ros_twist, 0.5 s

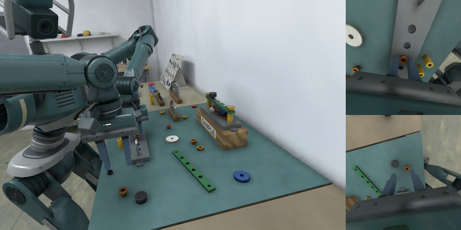R 385 -253 128, 0 0 -100, -93 -38 0, 38. L 312 36 38, -3 10 -99, -93 -38 -1, 22. Base. Camera 595 -593 384, -19 91 -37, 98 17 -8

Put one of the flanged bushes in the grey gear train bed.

right_twist: {linear: {x: 0.001, y: -0.001, z: -0.001}, angular: {x: 0.00, y: -0.01, z: 0.00}}
right_gripper: {position: 0.038}
left_twist: {linear: {x: 0.001, y: 0.001, z: -0.025}, angular: {x: 0.00, y: 0.00, z: 0.00}}
left_gripper: {position: 0.000}
cmd_vel: {linear: {x: 0.000, y: 0.000}, angular: {z: 0.000}}
